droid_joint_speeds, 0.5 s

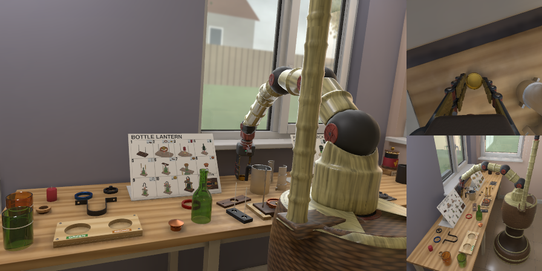R joints 8 54 21 53 -1 41 5, 835 -114 35, 18 -4 -98, -21 -98 0, 43. Torso joints 202. Base. Camera -526 600 486, 93 -32 -16, -32 -95 6

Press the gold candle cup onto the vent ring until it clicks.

[0.00, -0.01, 0.00, 0.01, 0.00, 0.00, 0.00, 0.75, 0.000, 0.000, 0.000, 0.000]
